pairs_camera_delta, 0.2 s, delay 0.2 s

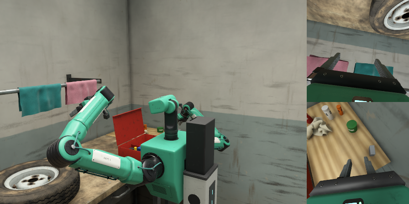R 205 189 2016, -34 72 61, 79 -13 60, 39. L -387 55 1282, -72 42 55, -53 16 -83, 110. Base. Camera 656, -2 -98 -17

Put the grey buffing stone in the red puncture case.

R: position x=+41 y=+7 z=+39 rotation rx=+3.9 ry=+8.9 rz=+4.1 | L: position x=+0 y=+0 z=+0 rotation rx=+0.1 ry=+0.0 rz=+0.0 | base forward=+0 left=+0 turn_left=+0.0
